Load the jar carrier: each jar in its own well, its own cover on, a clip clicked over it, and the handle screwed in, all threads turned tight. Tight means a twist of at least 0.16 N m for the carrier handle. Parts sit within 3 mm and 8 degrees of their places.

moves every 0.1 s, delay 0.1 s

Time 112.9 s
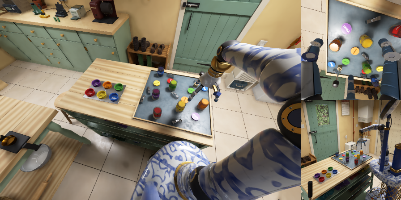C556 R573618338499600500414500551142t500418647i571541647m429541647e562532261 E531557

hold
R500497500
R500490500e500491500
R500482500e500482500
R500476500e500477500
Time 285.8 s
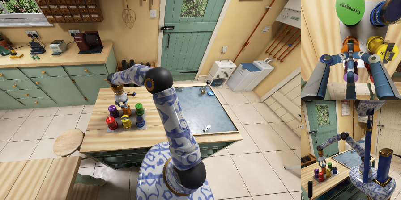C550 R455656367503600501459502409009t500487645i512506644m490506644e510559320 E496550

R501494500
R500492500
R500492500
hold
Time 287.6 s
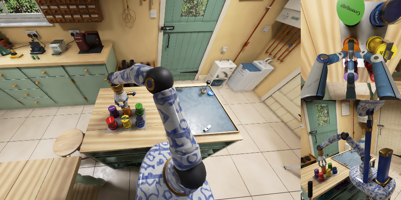C550 R455655367503600501459502409023t500480646i517510646m484509645e511558320 E496550

R502489499t500497500i503502500m496502500
R504481499m497502500
R511481498500503500500i502501500
R519486496500507500500
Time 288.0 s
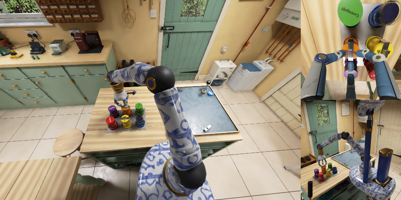C550 R456651367503600501459502409032t500476646i521512646m479512646e512556318 E496550

R526492495500513500500
R530497493500518500500
R534500492500520500500
R537502492500519500500
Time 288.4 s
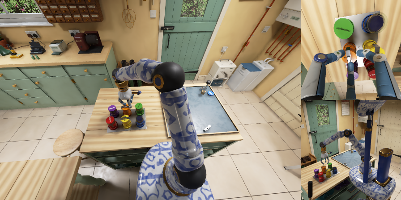C550 R466648364503600501444502417034t500475646i522513646m478513646e518550313 E496550

R539503492499519500500
R539504492499520500500
R540504492500520500500
R539503491500519500500
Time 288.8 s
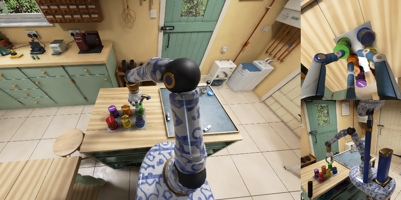C550 R482649361503600500422502437034t500475646i522513646m478513646e525544307 E496550

R540503491500520500500
R539504491499520500500
R539504491499520500500
R539504492500519500500
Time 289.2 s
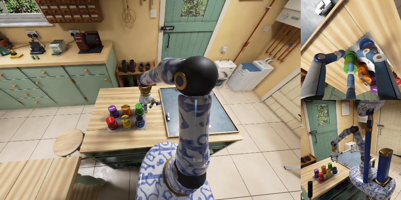C550 R499651357502600499407501463034t500475646i522513646m478513646e531539301 E496550

R540504492500519500500
R540504491500519500500
R539503491500520500500
R539503491500520499500
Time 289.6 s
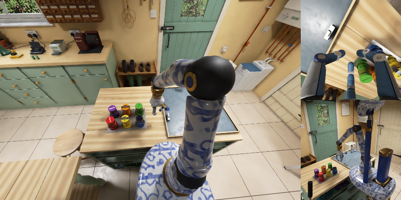C550 R516652353501600499400501490034t500475646i522513646m478513646e535537295 E496550

R539504491499520499500
R539504492500519500500
R540503492500519500500
R540503491500520500500
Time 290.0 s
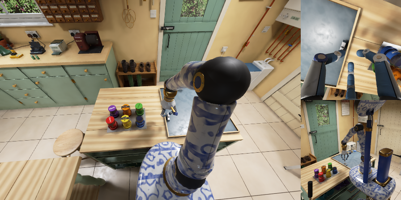C550 R532654350501600499402501520034t500475646i522513646m478513646e539535292 E496550

R539504491500520499500
R539504491500519499500
R539504492500519500500
R540504492500520500500
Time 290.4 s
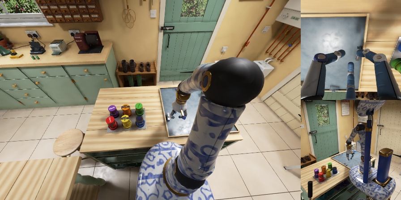C550 R549656346500600499412501547034t500475646i522513646m478513646e543535290 E496550

R540504491500520499500
R539503491500520499500
R539504491500519499500
R539504491500519499500
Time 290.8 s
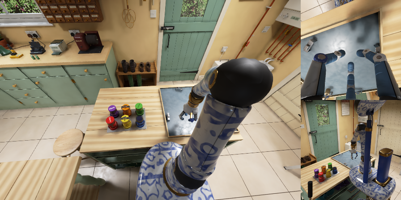C550 R566657343500600499429500571034t500475646i522513646m478513646e547535291 E496550

R538504491500520499500
R537503492500520500500
R535504492500519500500
R533504493501519499500
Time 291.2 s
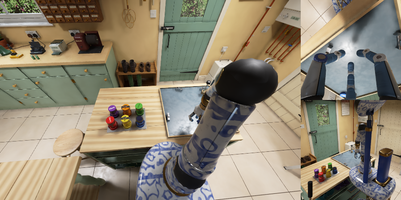C550 R582659339499600499453501588034t500475646i522513646m478513646e552537293 E496550

R529505493501520499500
R527505494500520499500
R528506494500517500500e509507511
R528507494500513500500
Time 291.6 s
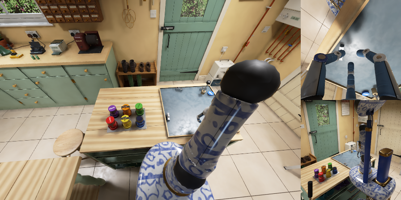C550 R595661336500600500480500598034t500475646i522513646m478513646e557539296 E496550

R524511494500507499500
R519513495
R511509498
hold
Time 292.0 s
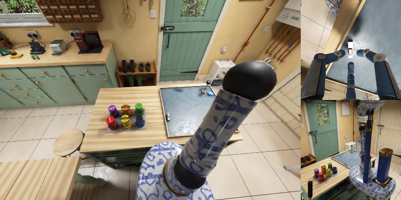C550 R606666334500600500492500600034t500475646i522513646m478513646e562543300 E496550

hold
hold
hold
R499508501
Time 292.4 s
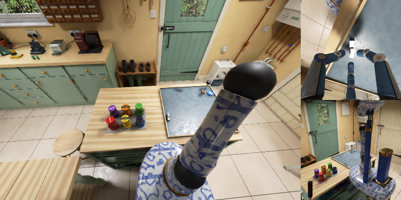C550 R607666334500600500492500600034t500475646i522513646m478513646e563543301 E496550

R498515502t500502500i498499500m502499500
R498518502t500508500i494496500m506496500
R499515501t500504500i497498500m503498500
R499509500t500505498i494496497m506496497
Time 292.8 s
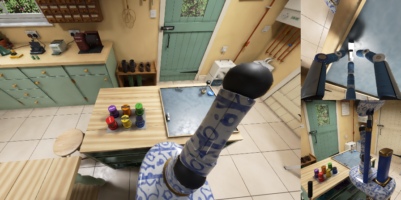C550 R606672334500600499492500600029t500478646i520512646m480512646e565545304 E496550

Rt500502500i499499500m501499500
Rt500503501i497499501m503499501
hold
Rt500503501i497498501m503498501
